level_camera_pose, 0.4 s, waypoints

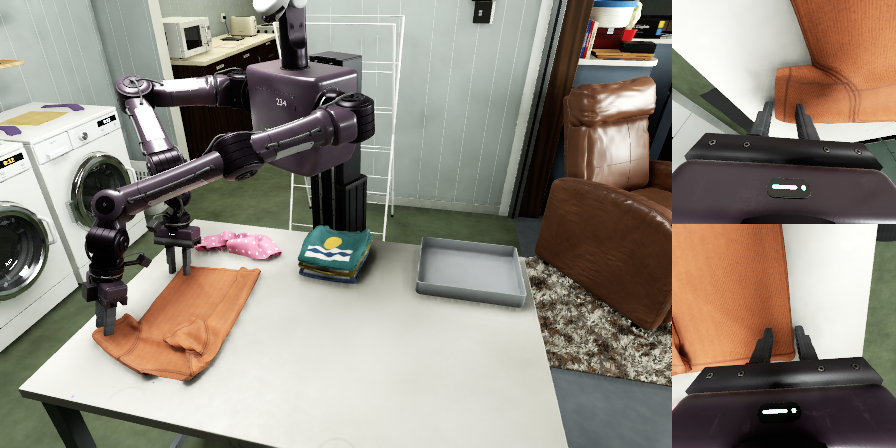R -431 691 944, -5 96 -26, -98 0 21, 32. L -538 696 737, -19 95 -25, 73 -3 -68, 33. Base. Camera 1513, -1 51 86, 100 1 0
R392673486495596474402500521032 L365674434481595475573497432033 B500500500

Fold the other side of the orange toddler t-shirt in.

R392674486 L366676434481595475573497432033
